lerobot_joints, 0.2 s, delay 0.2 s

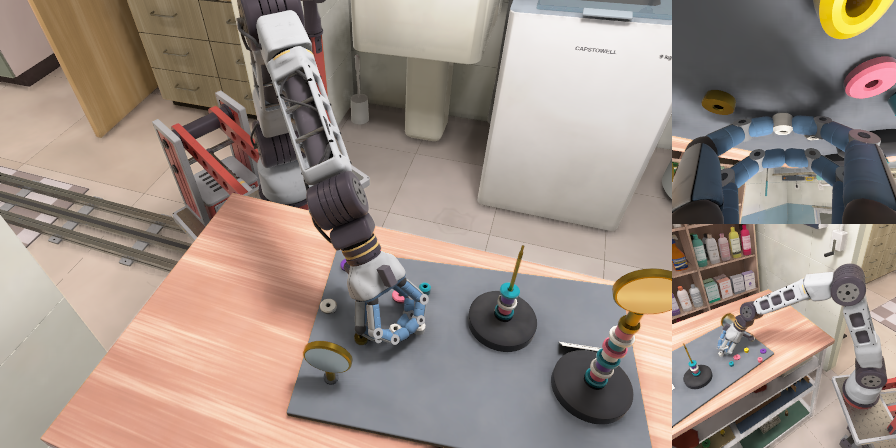R joints 21 19 103 29 24 -132, 954 -197 878, 62 -3 -78, 4 100 0, 15, tips 18 -16 131, 18 15 131, -18 7 127, -18 -6 127. Torso joints 166. Base. Camera 1261 -529 1607, -57 41 -71, 64 76 -7
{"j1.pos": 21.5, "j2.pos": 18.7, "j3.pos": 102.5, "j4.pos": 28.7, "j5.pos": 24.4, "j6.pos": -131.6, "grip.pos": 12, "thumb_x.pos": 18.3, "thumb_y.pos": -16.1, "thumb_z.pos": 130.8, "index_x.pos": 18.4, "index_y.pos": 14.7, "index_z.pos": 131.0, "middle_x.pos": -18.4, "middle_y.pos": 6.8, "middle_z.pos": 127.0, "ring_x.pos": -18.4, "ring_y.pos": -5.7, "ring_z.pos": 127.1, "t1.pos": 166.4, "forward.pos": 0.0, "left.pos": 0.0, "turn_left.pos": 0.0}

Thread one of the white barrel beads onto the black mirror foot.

{"j1.pos": 21.1, "j2.pos": 17.6, "j3.pos": 100.3, "j4.pos": 25.3, "j5.pos": 27.2, "j6.pos": -127.6, "grip.pos": 0, "thumb_x.pos": 18.4, "thumb_y.pos": -6.9, "thumb_z.pos": 126.2, "index_x.pos": 18.4, "index_y.pos": 0.5, "index_z.pos": 123.9, "middle_x.pos": -18.4, "middle_y.pos": 1.2, "middle_z.pos": 124.0, "ring_x.pos": -18.4, "ring_y.pos": -0.1, "ring_z.pos": 124.1, "t1.pos": 166.4, "forward.pos": -0.1, "left.pos": 0.0, "turn_left.pos": 0.0}
